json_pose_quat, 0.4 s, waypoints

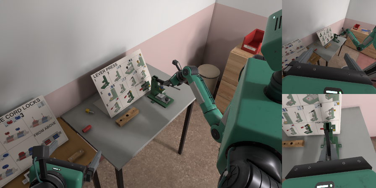R 522 -513 160, 68 -12 -73, -18 -98 0, 11. L 500 330 570, 26 -88 -40, -97 -24 -10, 110. Base. Camera 207 560 1081, 31 -67 -68, -91 -42 1
{"right": {"position": [0.522, -0.513, 0.160], "rotation": [0.034, 0.925, -0.084, 0.369], "gripper": 0.011}, "left": {"position": [0.500, 0.330, 0.570], "rotation": [0.305, 0.641, -0.535, 0.457], "gripper": 0.110}, "base": [0.000, 0.000, 0.000]}

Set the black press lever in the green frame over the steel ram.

{"right": {"position": [0.527, -0.518, 0.160], "rotation": [0.036, 0.925, -0.088, 0.368], "gripper": 0.000}}
